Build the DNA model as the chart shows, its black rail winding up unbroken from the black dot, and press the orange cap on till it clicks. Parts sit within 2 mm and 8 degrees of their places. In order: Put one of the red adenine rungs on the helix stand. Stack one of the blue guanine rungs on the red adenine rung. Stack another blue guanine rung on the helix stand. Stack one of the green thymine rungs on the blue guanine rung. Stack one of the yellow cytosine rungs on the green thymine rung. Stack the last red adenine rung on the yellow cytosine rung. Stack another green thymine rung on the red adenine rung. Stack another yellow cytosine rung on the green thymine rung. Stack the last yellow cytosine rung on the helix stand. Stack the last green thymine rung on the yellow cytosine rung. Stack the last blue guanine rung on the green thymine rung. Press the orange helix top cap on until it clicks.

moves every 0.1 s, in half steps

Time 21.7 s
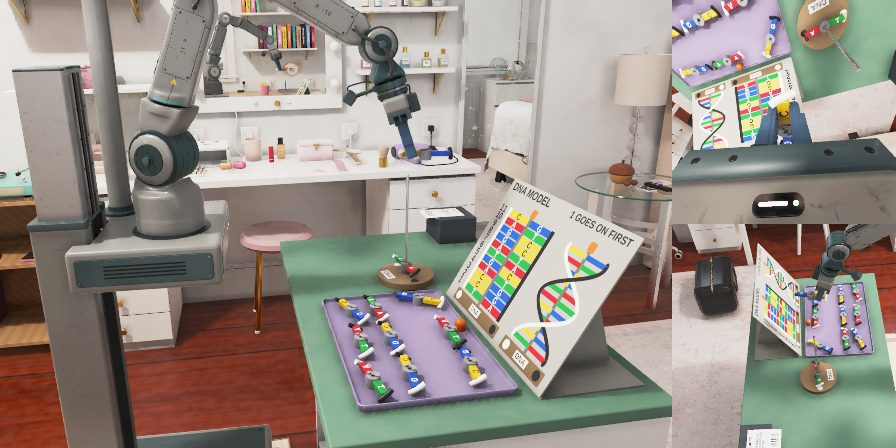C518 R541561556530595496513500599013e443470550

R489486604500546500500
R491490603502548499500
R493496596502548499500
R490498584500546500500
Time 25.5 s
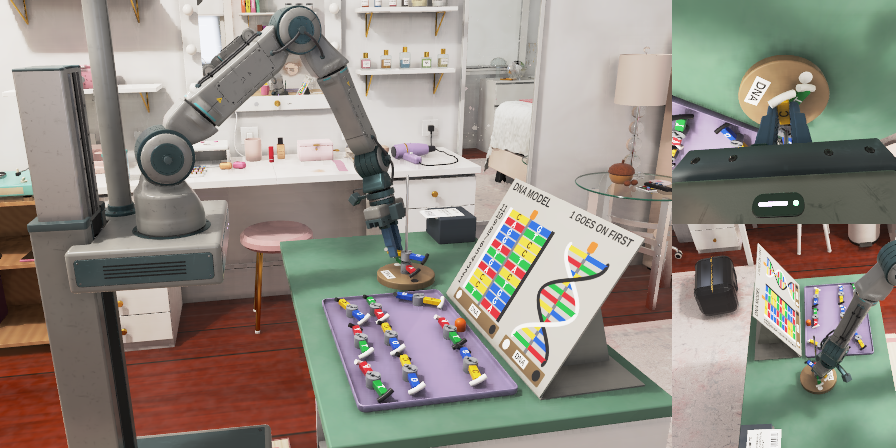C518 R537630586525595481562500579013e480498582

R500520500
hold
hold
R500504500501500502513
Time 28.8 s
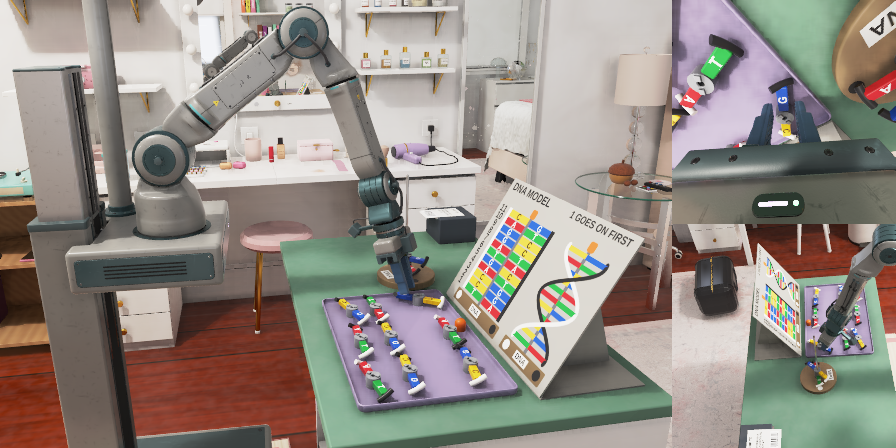C518 R539637547527595486545500589026e486500560

R498534501
R500526500
hold
R499506498
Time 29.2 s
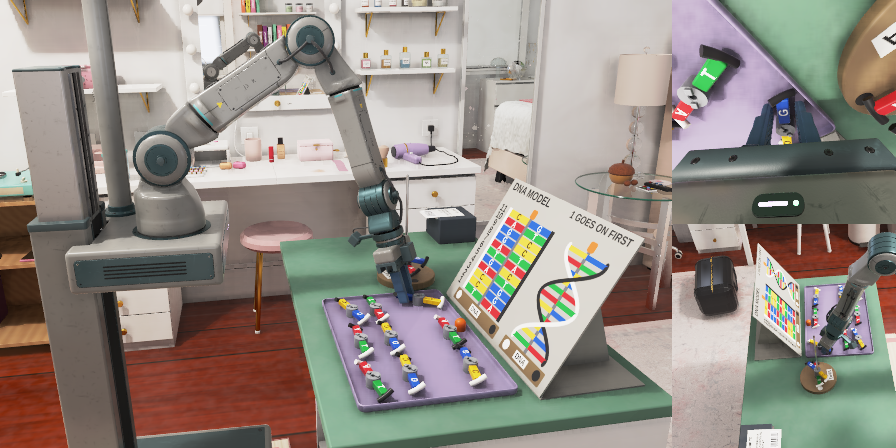C518 R539641547527595486545500589026e488505566

hold
R500502500500500500474
hold
R500502500
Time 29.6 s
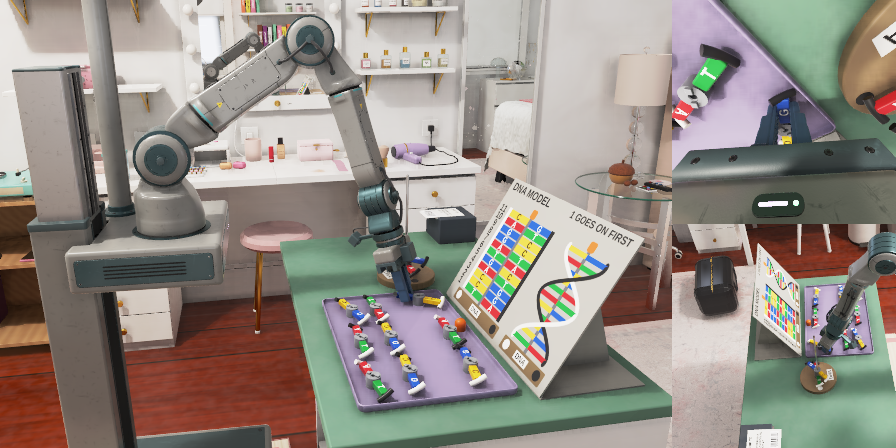C518 R539641547527595486545500589013e488505566

hold
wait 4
R498504501
hold
hold
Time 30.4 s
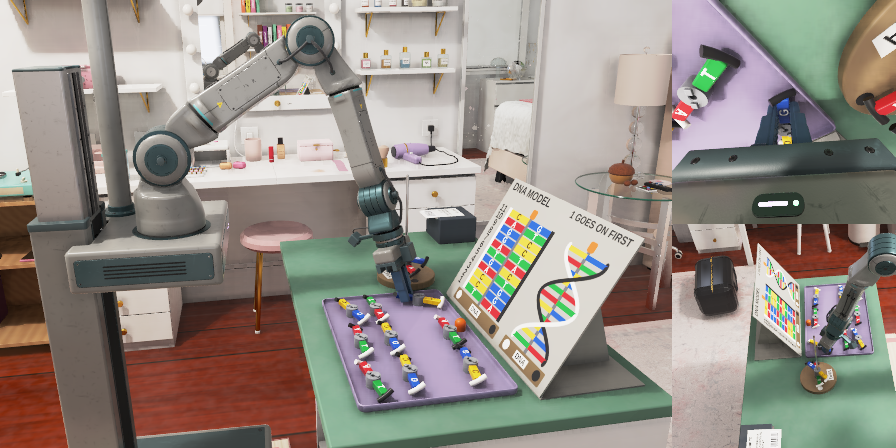C518 R539641547528595486545500589013e488505567

R498504501
hold
R498502501
R498484501
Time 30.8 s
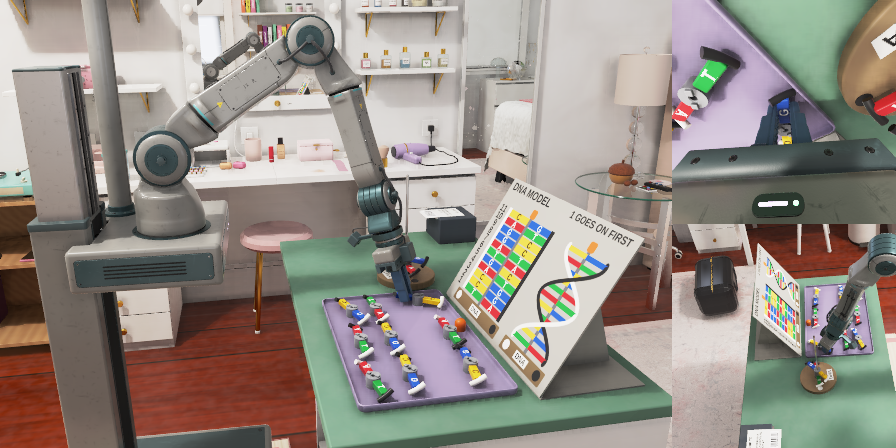C518 R538641548527595486545500589013e488505567

R499458498500502500500e473458446
R498434496500518500500e460444430
R497422497500536500500e452442438
R496416500500552500500e451446462
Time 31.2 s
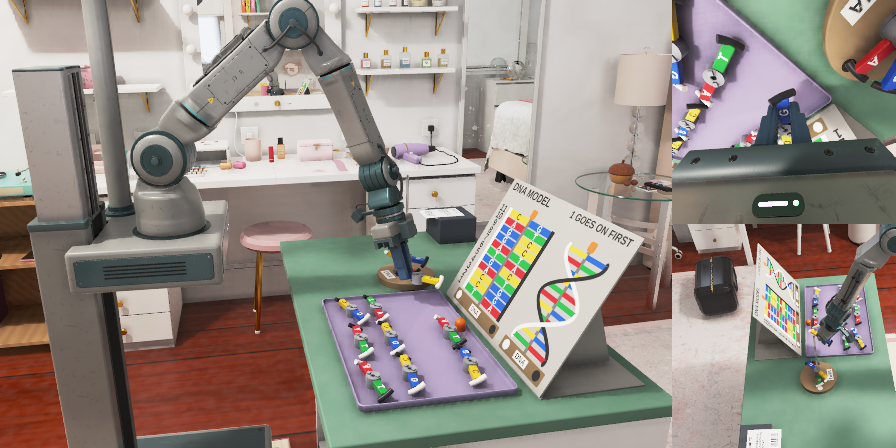C518 R538626547525595481561500580013e481495556

R494416500500560500500
R493418503500562500500
R493418503501564502500
R492416506501564502500
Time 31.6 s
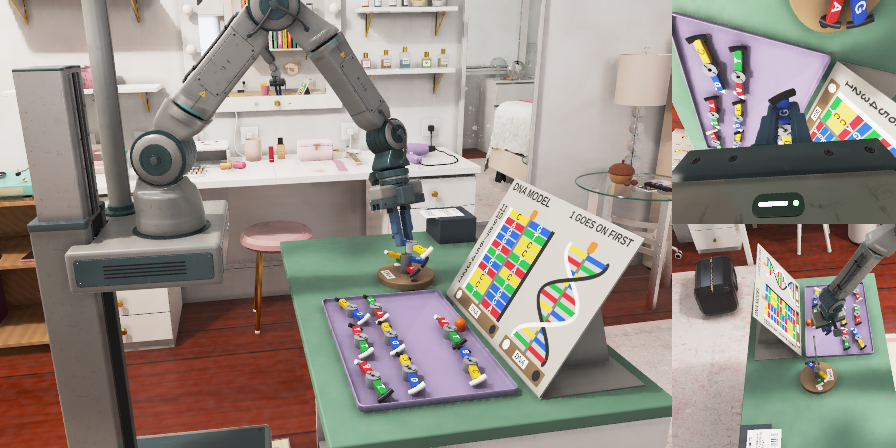C518 R537607548513595472591500543013e472486555

R492418508500564500500
R491418510500564500500
R489418515500562500500
R488418518500562500500e474484506
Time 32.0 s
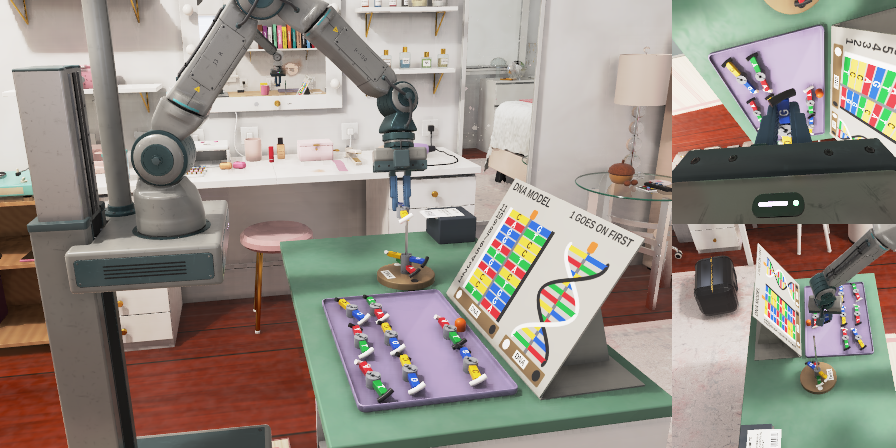C518 R535588550499595469600499496013e465481558

R489420520501564502500
R489422524501564502500
R487424531501564502500
R489426541498562501500
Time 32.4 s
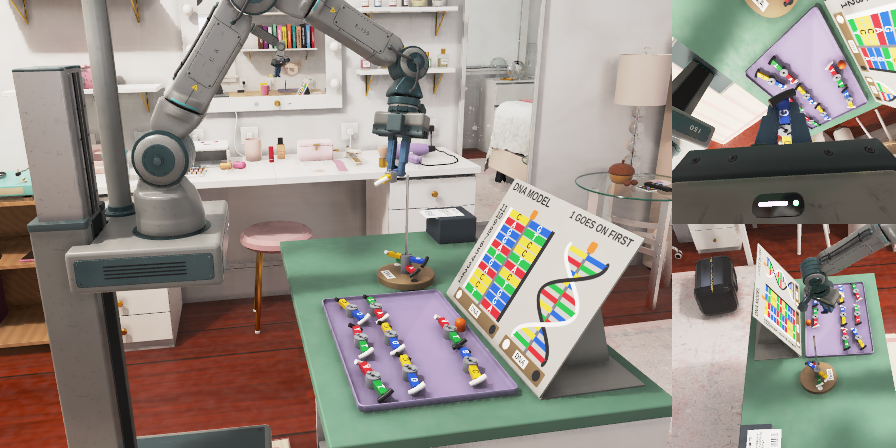C518 R532571557485595474587500450013e462479560

R492432549498562501500
R501442558501564502500
R511454567501564502500
R529472568501564502500
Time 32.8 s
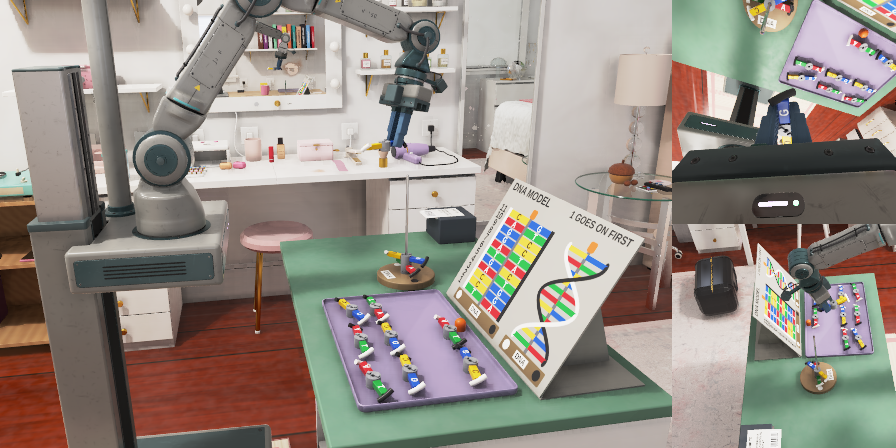C518 R533558570474595483554500416013e463480564

R544490564500562500500
R547504545500552500500e547542539
R542510528501544502500e535542563
R538508519501540502500e530548581
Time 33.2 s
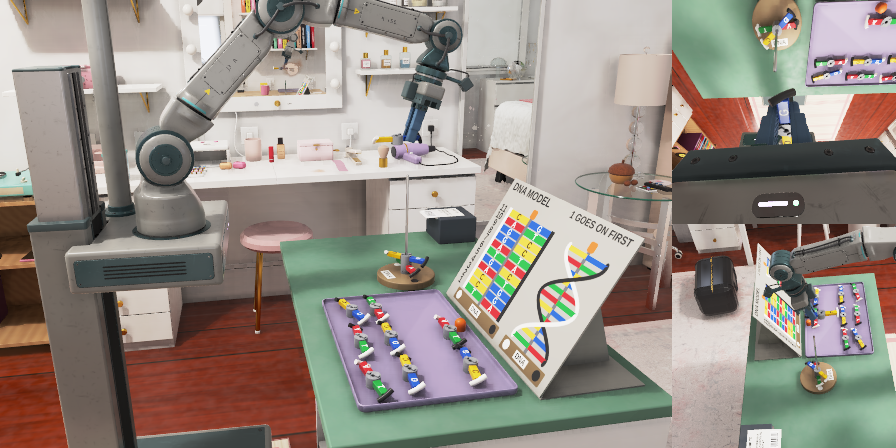C518 R543558579469595495518500402013e473489574

R537506515500538500500e529554583
R534506509499536498500e529564579
R524504505499526498500e521552556
R510502504e510526524
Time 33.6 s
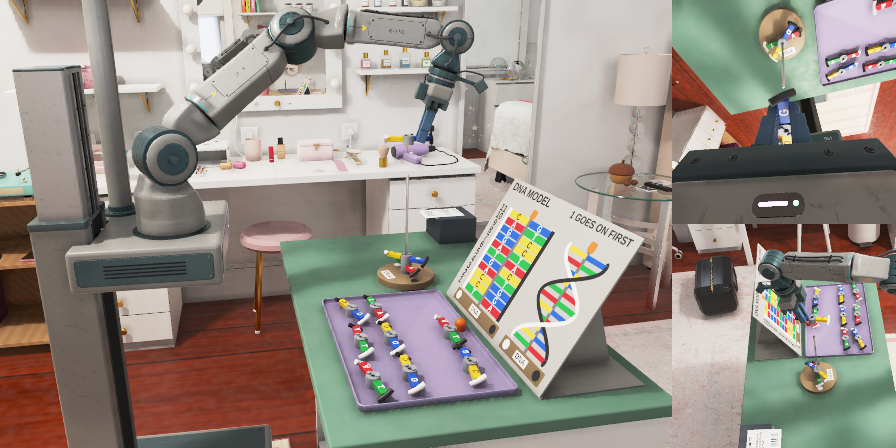C518 R549559581469595501496499400013e479501590

Re503504503
hold
hold
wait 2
R500500496
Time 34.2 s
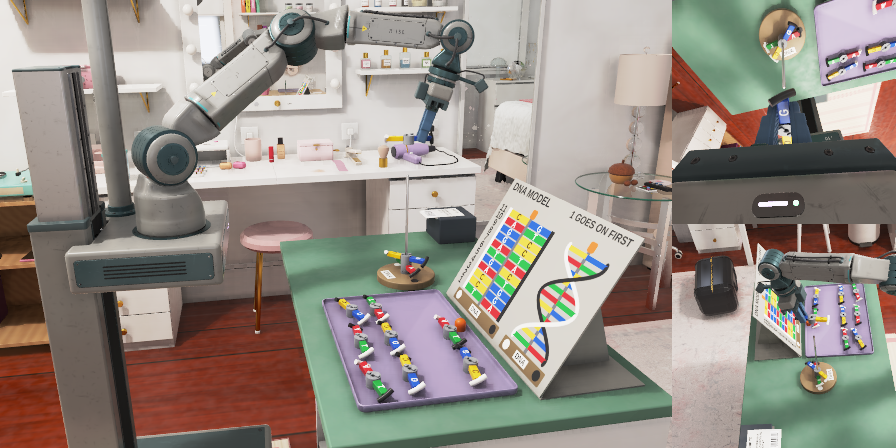C518 R549559581469595501496500400013e479502590

hold
hold
hold
R498532501
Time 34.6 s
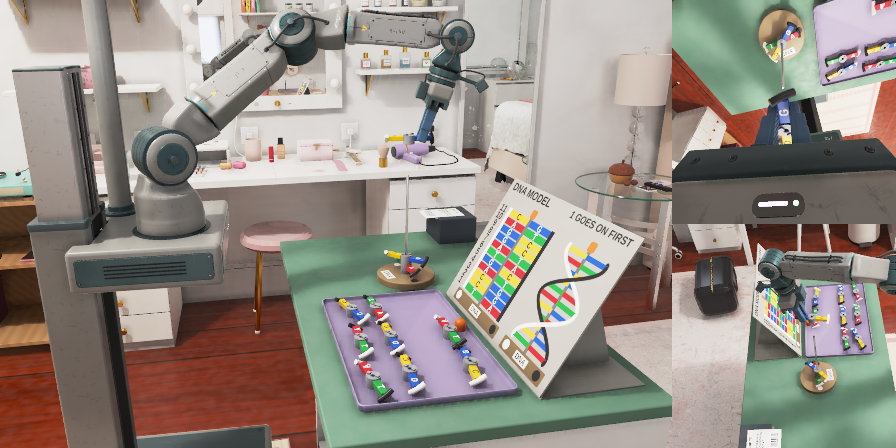C518 R549559581469595501496500400013e479502590

R497562503
R499576503
R501570502
R500554500
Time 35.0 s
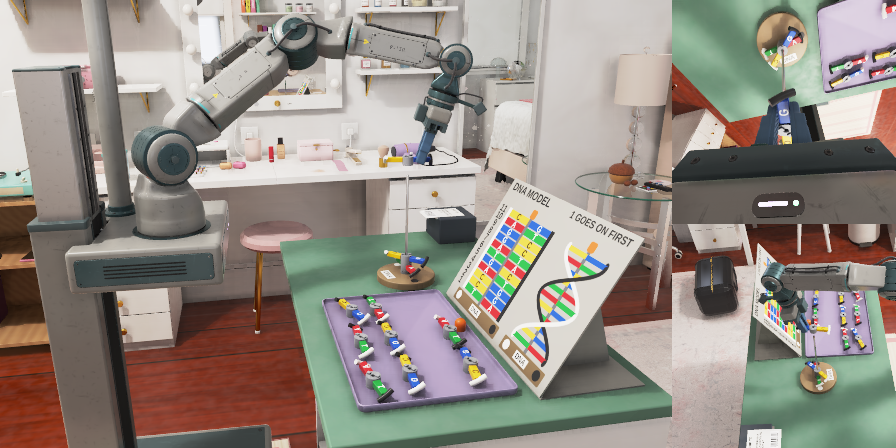C518 R549572581469595501496500400013e480505593

R500538500
R500526500
R500520500
R500512500
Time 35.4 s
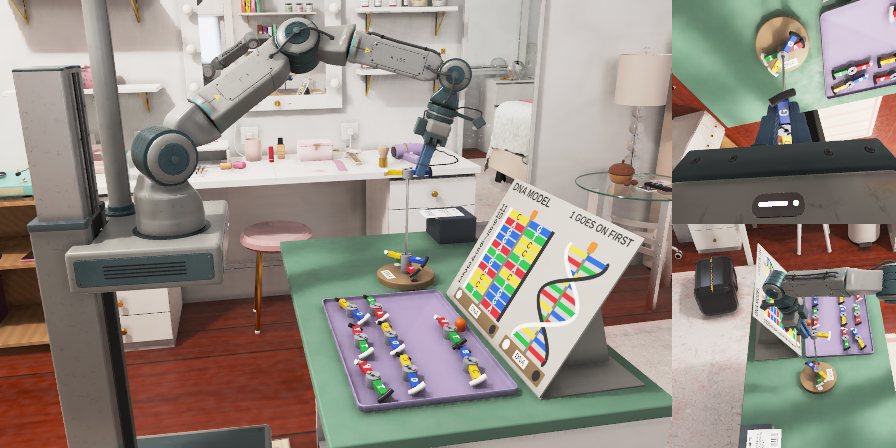C518 R549578581469595501496500400013e481507594

hold
hold
R499528498
R499556498
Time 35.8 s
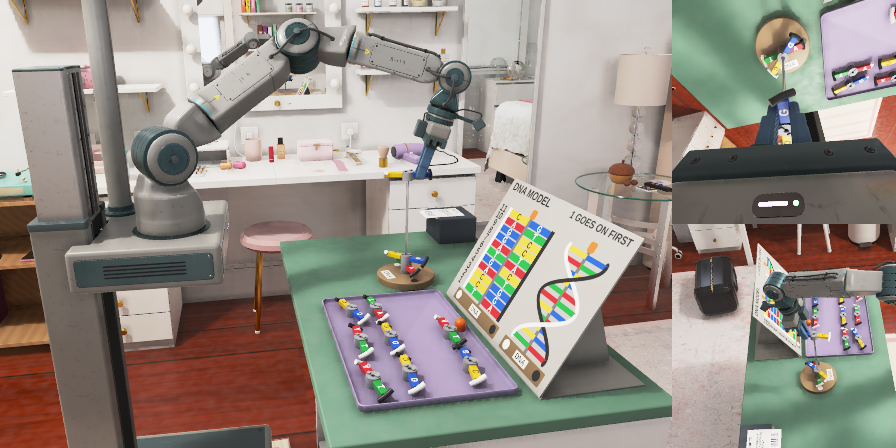C518 R549581581469595501496500400013e481507594

R500584500
R500600500
R500608500
R500610500e521550515
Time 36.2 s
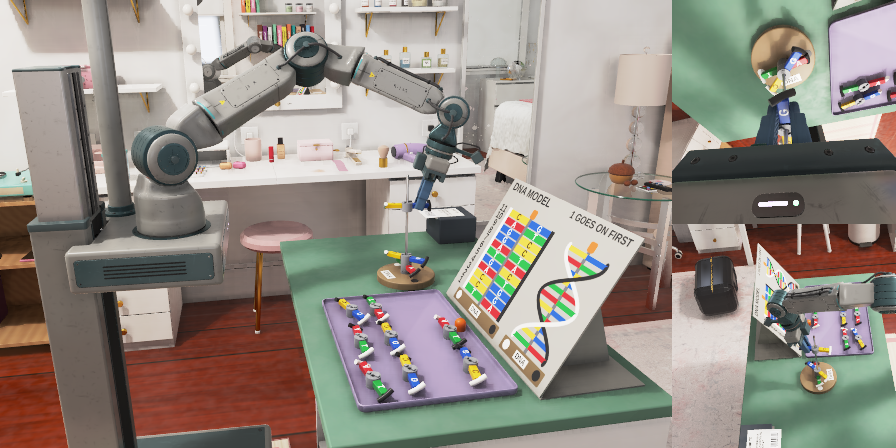C518 R549601581468595501496500400013e486515596

R500610500
R500604500
R499578498
R500550500
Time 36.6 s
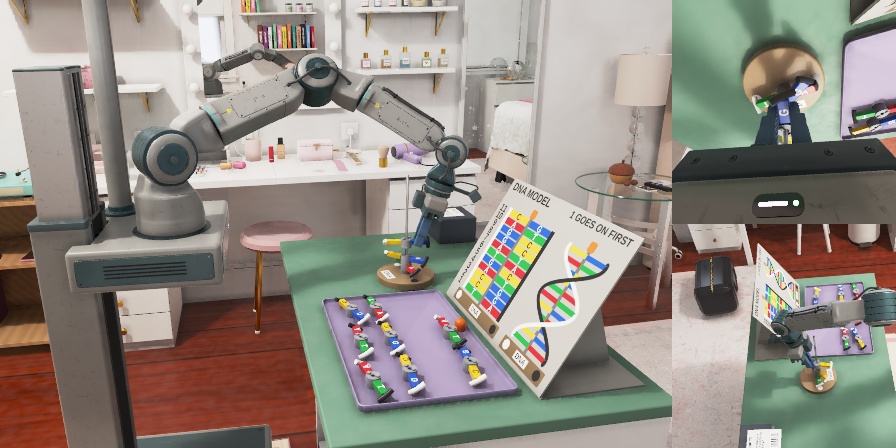C518 R548622581468595501496500400013e490526598

R500530500
R500518500
R500508500
R500506500
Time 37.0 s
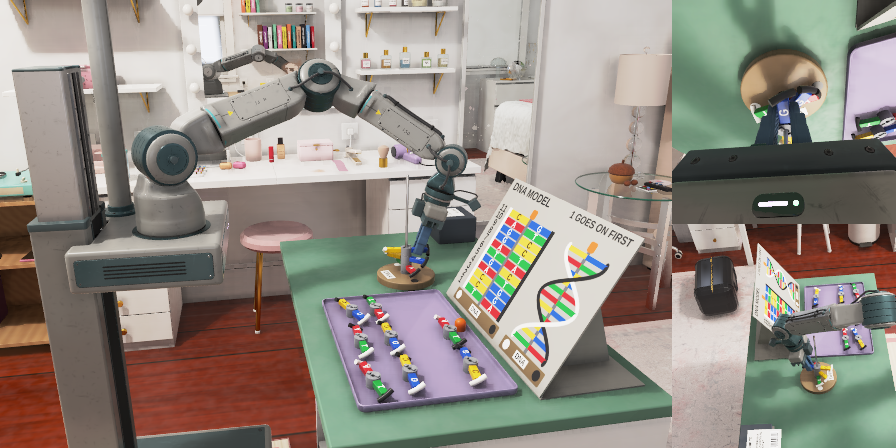C518 R548626581469595501496500400013e491529598

hold
hold
R500504500502502499513
R499502498
R499500498
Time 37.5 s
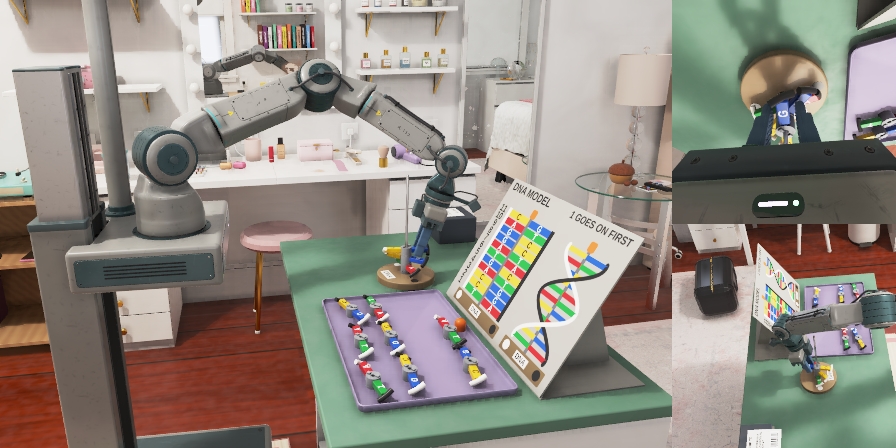C518 R548626581469595502496500400026e491529598

hold
hold
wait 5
R501502502
hold
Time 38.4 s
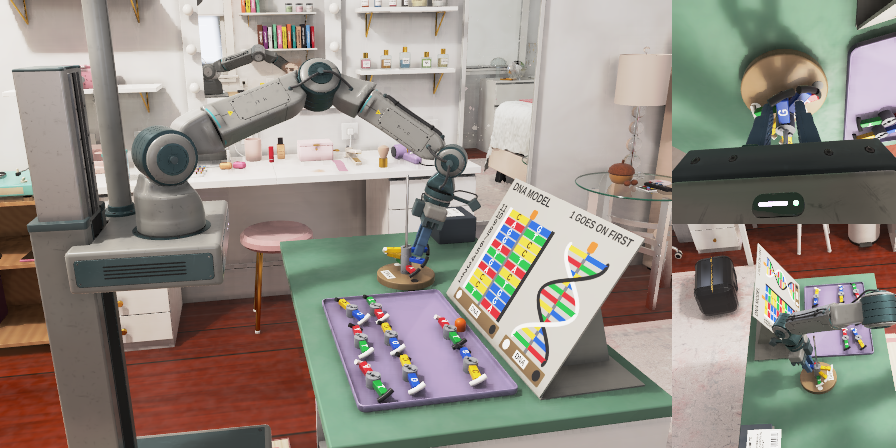C518 R548626581469595502496500400026e491528598

hold
hold
R500476500
R506450498500496500500
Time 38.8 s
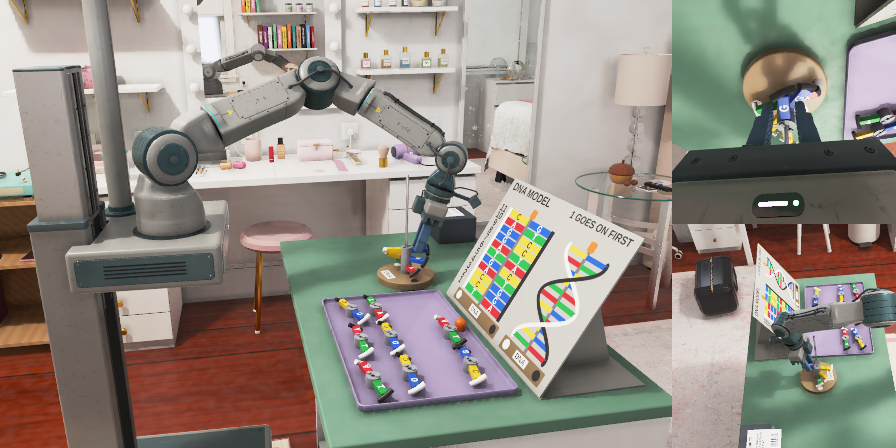C518 R549622581469595502496500400026e491527598

R530434488500482500500
R553434476500468500497
R557438454500456500500
R546444435499446498500
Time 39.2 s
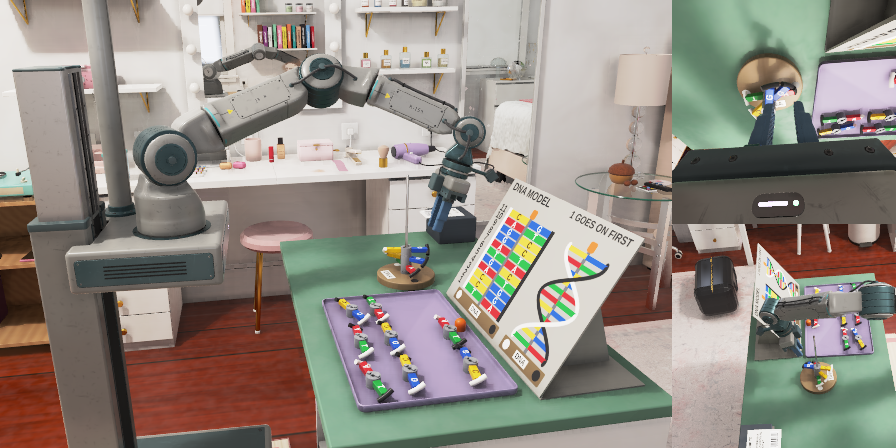C518 R559608574470595493522500403023e493526592

R528456417499444498500
R512470404500444500500
R498486397500444500500
R492500397499444498500
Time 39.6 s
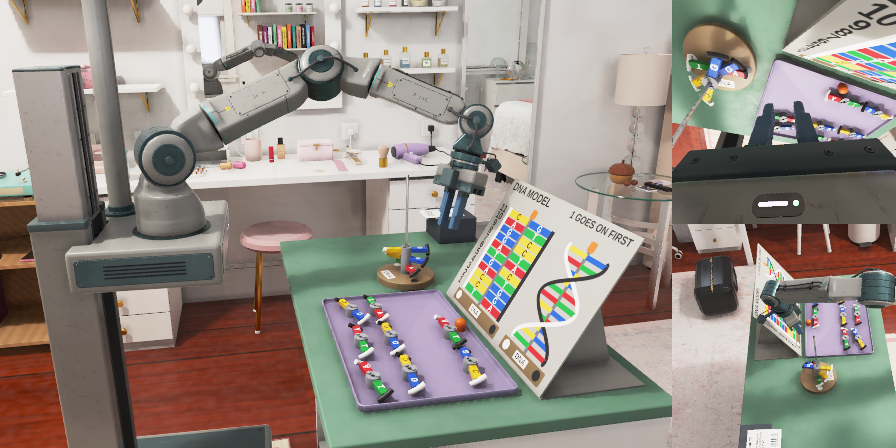C518 R561602556474595483556500417023e493521585

R484512400499442498500
R482522401497442499500
R479534405498444501500
R479544409500444500500e496480476
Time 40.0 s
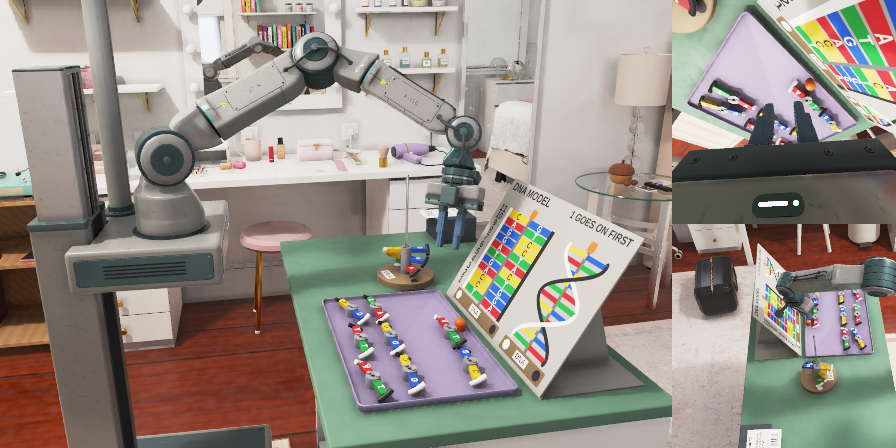C518 R556607532485595473588500453023e492514580

R483552414499444498500e498484470
R485560424499444498500
R491566437500444500500
R495564448500444500500
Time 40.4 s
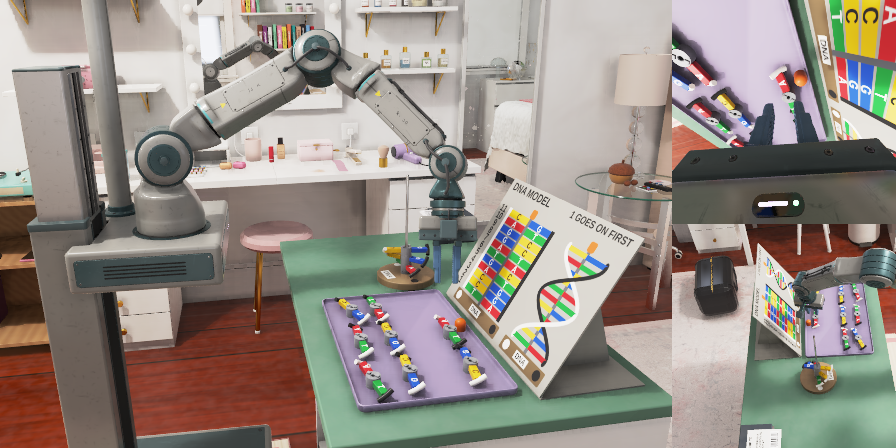C518 R554620517497595469600501493023e493513571

R498554464499452498500
R500540478499464498500
R502522490499480498500
hold
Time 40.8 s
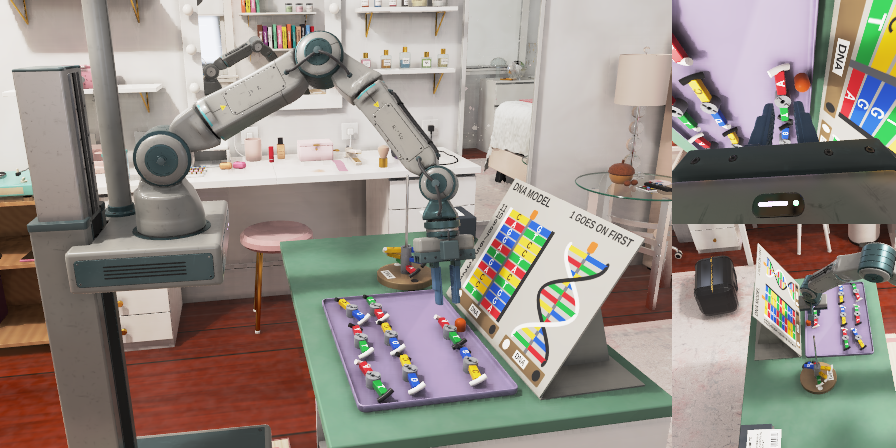C518 R554627512505595469599500516023e494514565

R500502500500500500500
hold
R498506501
R497528503
R493548505
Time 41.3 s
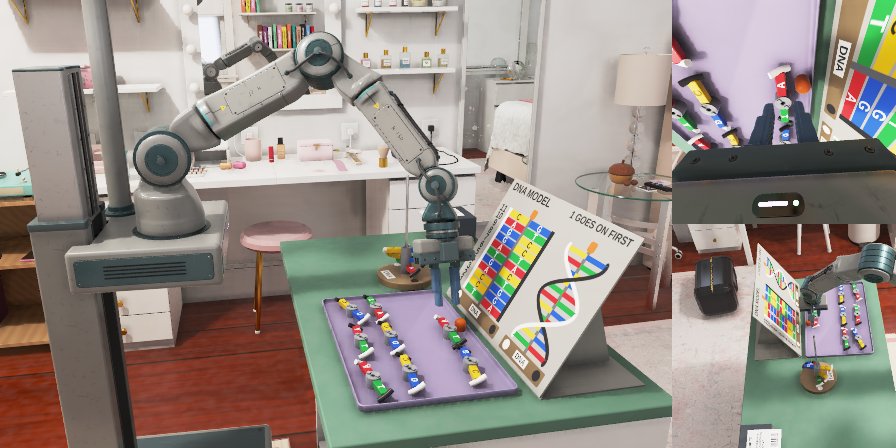C518 R554628512505595469599500516023e495515565

R495554504
R498546501
R500534500500498500500
R500524500
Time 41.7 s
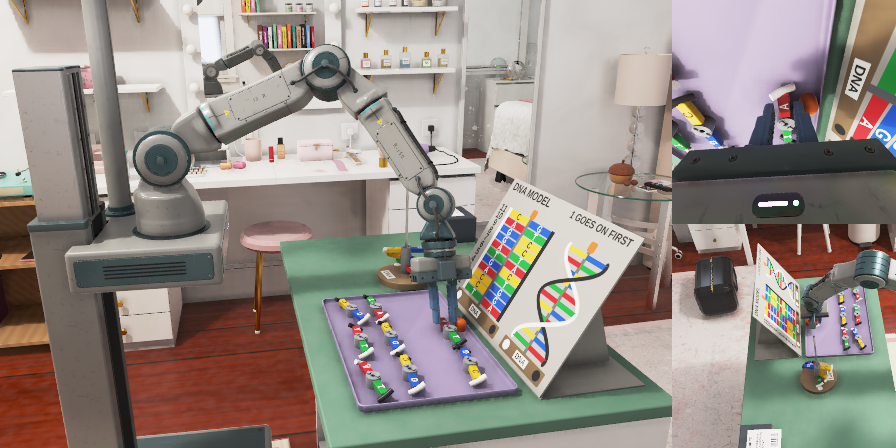C518 R553638513506595469599500516023e497520565

R500522500
R502518499501500502477
hold
hold
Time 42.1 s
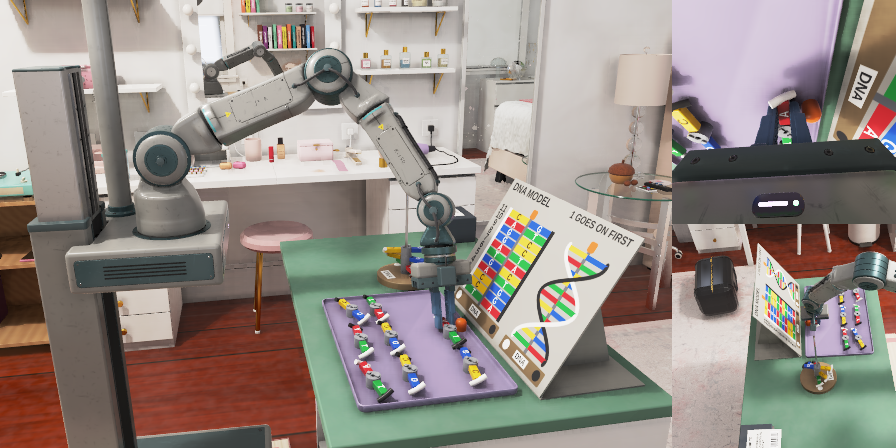C518 R553641513505595469599500517013e498522564

R500500500
hold
hold
hold
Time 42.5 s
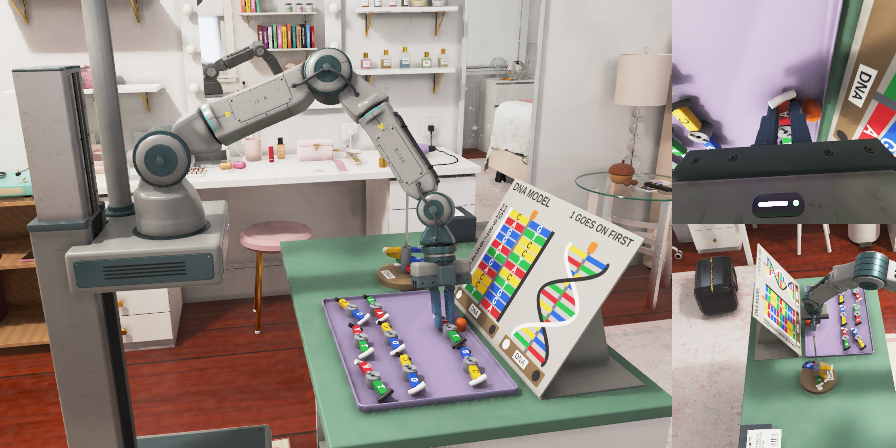C518 R553640513505595470599500517013e498522564

R500474500
R500444500500498500500
R500416504500484500500
R499402509500468500500
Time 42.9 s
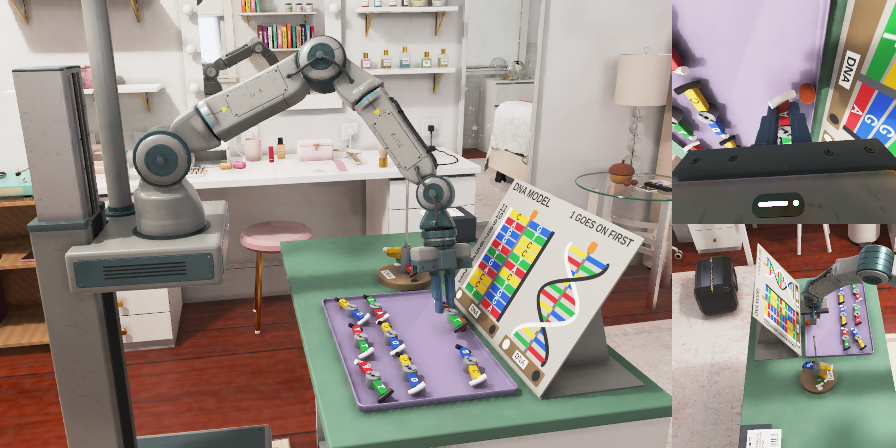C518 R553630513507595470598500521013e494514565

R500394515500454500500
R496396521500446500500
R495400530500444500500
R492400538500444500500
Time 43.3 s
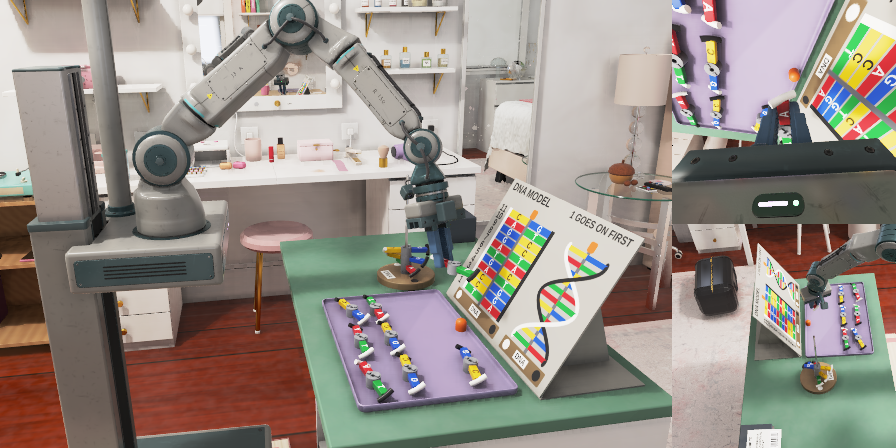C518 R552607518518595474583500556013e480494561

R492402547500444500500
R490406554500444500500
R486412560500444500500
R482416566500444500500
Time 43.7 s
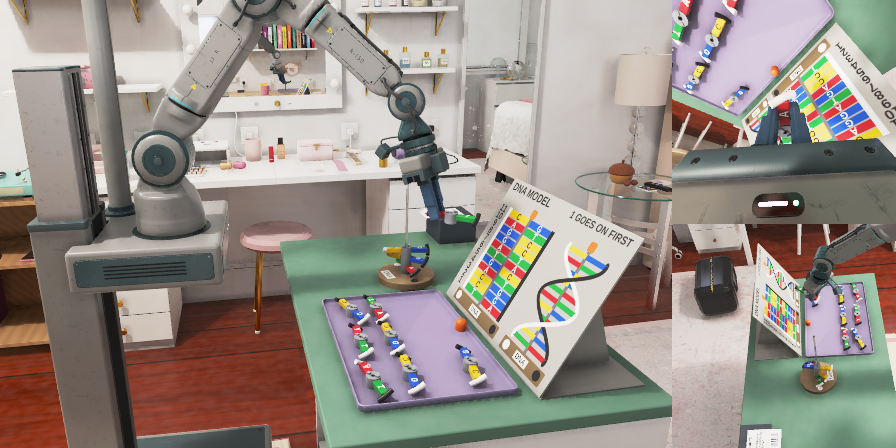C518 R550586530527595484552500585013e464480557

R481422573500444500500
R481428578500442500500
R479434585500442500500
R475440591500444500500
